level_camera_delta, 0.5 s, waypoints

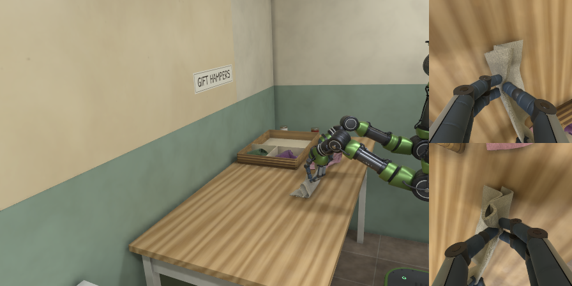R 478 634 1581, -27 96 1, 96 27 -3, 0, tips 0 -12 146, 12 5 147, -12 4 147. L 391 635 1421, -17 96 21, -58 -27 77, 1, tips 0 12 146, 12 -5 148, -12 -5 146. Base. Camera 1500, -2 29 96, 100 8 0

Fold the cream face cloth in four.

R534536483501500510500t500518491i500486494m500486493 L532536480507499507499t500482491i500515493m500512494 B500500500
